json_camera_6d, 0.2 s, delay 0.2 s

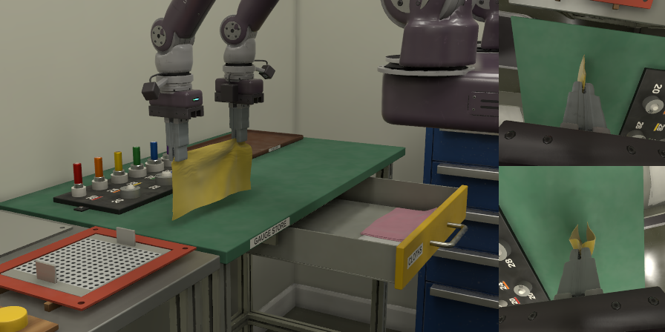R -21 -65 1454, 0 97 23, 83 13 -55, 2. L -136 -23 1289, 2 97 23, -83 -11 55, 3. Base. Camera 1262, -1 -97 -23
{"right": {"position": [-0.021, -0.065, 1.454], "rotation": [0.563, -0.193, 0.804, 0.827, 0.128, -0.548], "gripper": 0.002}, "left": {"position": [-0.136, -0.023, 1.289], "rotation": [-0.558, 0.204, -0.804, -0.830, -0.114, 0.547], "gripper": 0.003}, "base": [0.000, 0.000, 0.000]}

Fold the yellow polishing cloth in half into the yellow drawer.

{"right": {"position": [-0.021, -0.065, 1.454], "rotation": [0.563, -0.194, 0.804, 0.827, 0.127, -0.548], "gripper": 0.001}, "left": {"position": [-0.136, -0.023, 1.289], "rotation": [-0.558, 0.203, -0.804, -0.830, -0.114, 0.547], "gripper": 0.004}, "base": [0.000, 0.000, 0.000]}
